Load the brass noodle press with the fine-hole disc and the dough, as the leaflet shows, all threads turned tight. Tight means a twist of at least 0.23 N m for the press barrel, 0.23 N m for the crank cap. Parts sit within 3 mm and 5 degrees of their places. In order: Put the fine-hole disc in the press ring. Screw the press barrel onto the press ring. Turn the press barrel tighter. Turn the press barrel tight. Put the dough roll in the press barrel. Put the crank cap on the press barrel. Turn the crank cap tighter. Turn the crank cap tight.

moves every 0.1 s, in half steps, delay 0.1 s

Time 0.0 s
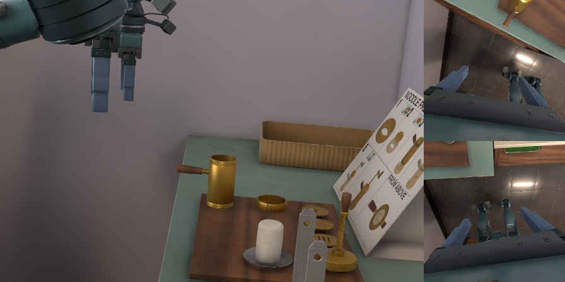C515 R467554489500600500516500401110e469512415 L462574610501600500516500401110e388511619

hold
B501501501
B504505503
B509510505
B513515508
B517519511
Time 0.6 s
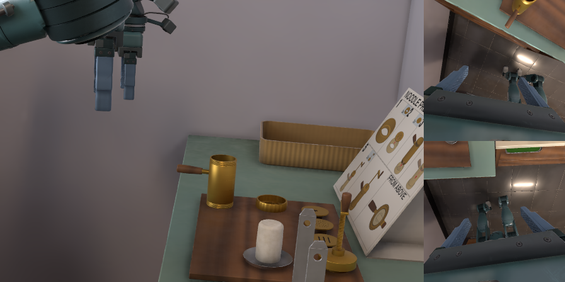C515 R468554492500600500516500401110e471512418 L462574613501600500517500401110e388511622

B520523514
B523527515
B526530517
B528533519
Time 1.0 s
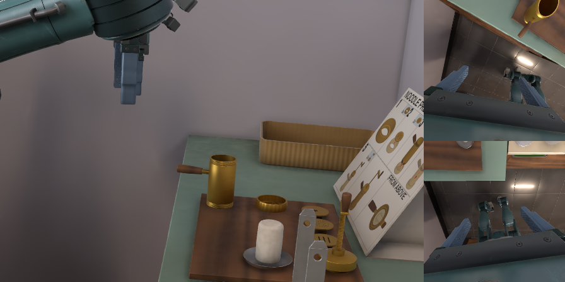C515 R475554506500600500520500402110e481512433 L464574628501600500521500402110e390511633

B530535520
B531536520
B532537521
B532537521
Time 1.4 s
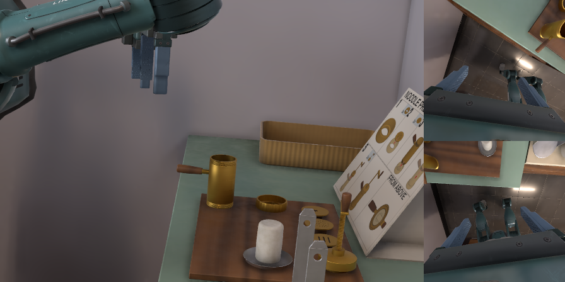C515 R484554530500600500526500403110e494512457 L466574650501600500527500404110e391511651

B531536521
B530535520
B529534519
B527532518
